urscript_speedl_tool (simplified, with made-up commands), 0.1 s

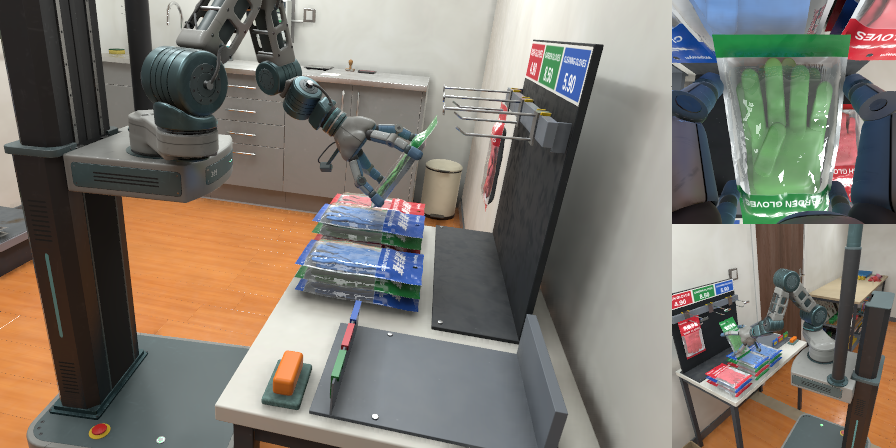R 158 283 1016, 84 51 -18, 49 -61 62, 160, tips 0 -91 156, 89 0 157, 0 91 156, -89 0 157. Base. Camera 489, 3 38 92, 100 -7 0

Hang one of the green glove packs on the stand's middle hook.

speedl(in_tool([-0.075, -0.026, 0.021, -0.34, -0.33, 0.01]), a=5)
rq_move(20)
set_thumb([0.000, 0.000, 0.000])
set_index([0.000, 0.000, 0.000])
set_middle([0.000, 0.000, 0.000])
set_ring([0.000, 0.000, 0.000])
set_base([0.000, 0.000, 0.00])
